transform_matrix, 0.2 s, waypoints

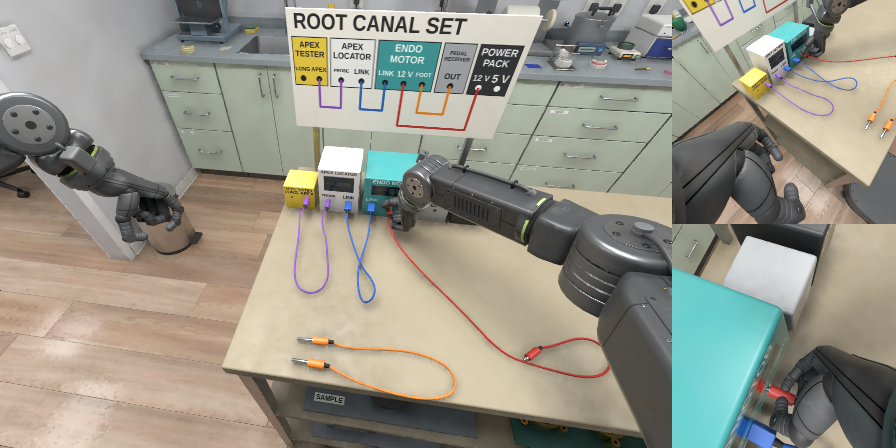R 677 -38 34, 43 69 -59, -1 -64 -76, 1, tips 14 29 90, 15 47 92, 5 38 53, -9 36 48, -18 35 43. L 403 331 191, -45 -19 -87, -86 35 37, 18, tips 14 -18 91, 14 -61 91, 5 -36 62, -8 -33 55, -18 -33 50. Base. Head 8 46. Camera 131 13 545, 69 9 -72, 14 -99 0
right matrix: 0.905 -0.011 0.425 0.677 -0.332 -0.644 0.689 -0.038 0.266 -0.765 -0.587 0.034; gripper: 0.001; thumb: 0.014 0.029 0.090; index: 0.015 0.047 0.092; middle: 0.005 0.038 0.053; ring: -0.009 0.036 0.048; little: -0.018 0.035 0.043
left matrix: -0.240 -0.862 -0.447 0.403 -0.918 0.352 -0.185 0.331 0.317 0.366 -0.875 0.191; gripper: 0.018; thumb: 0.014 -0.018 0.091; index: 0.014 -0.061 0.091; middle: 0.005 -0.036 0.062; ring: -0.008 -0.033 0.055; little: -0.018 -0.033 0.050
base: 0.000 0.000 0.000
head: 0.138 0.800

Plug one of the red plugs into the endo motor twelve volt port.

right matrix: 0.904 -0.011 0.426 0.687 -0.332 -0.644 0.689 -0.038 0.267 -0.765 -0.586 0.034; gripper: 0.000; thumb: 0.019 0.052 0.074; index: 0.021 0.024 0.072; ring: -0.009 0.035 0.047
left matrix: -0.239 -0.861 -0.449 0.404 -0.918 0.352 -0.185 0.331 0.317 0.368 -0.874 0.191; thumb: 0.013 -0.018 0.091
head: 0.136 0.800
